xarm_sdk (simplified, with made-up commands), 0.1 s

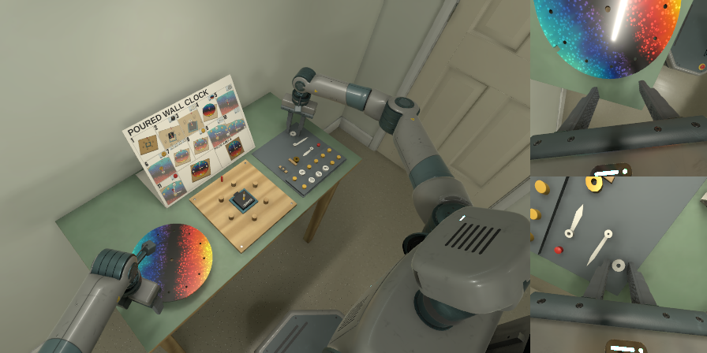R 695 -498 8, 0 0 -100, 93 37 0, 35. L 536 322 61, 0 0 -100, -91 -41 0, 80. Base. Camera 198 318 980, 35 -47 -81, -73 -68 8
right.set_servo_cartesian([694.9, -497.6, 8.4, -179.9, 0.0, 112.0])
right.set_gripper_position(231)
left.set_servo_cartesian([536.4, 321.5, 61.2, 179.9, -0.2, -65.7])
left.set_gripper_position(531)
base.move(0.0, 0.0, 0.0)

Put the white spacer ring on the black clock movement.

right.set_servo_cartesian([695.0, -498.4, 3.4, -180.0, 0.0, 112.0])
left.set_servo_cartesian([536.3, 321.7, 61.2, 179.9, -0.2, -65.7])
base.move(-0.1, 0.0, 0.0)
